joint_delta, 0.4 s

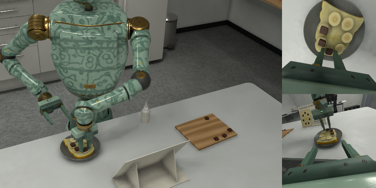R joints -25 43 -27 130 140 13 51, 328 -142 84, 78 55 -31, 58 -82 1, 80. L joints 76 4 -92 69 98 -93 129, 496 -15 47, 0 -1 -100, -57 82 -1, 29. Torso joints 312. Base. Camera 1758 69 1176, -83 10 -55, 9 99 6

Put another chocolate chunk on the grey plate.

L502500500500504497501507 B500500500
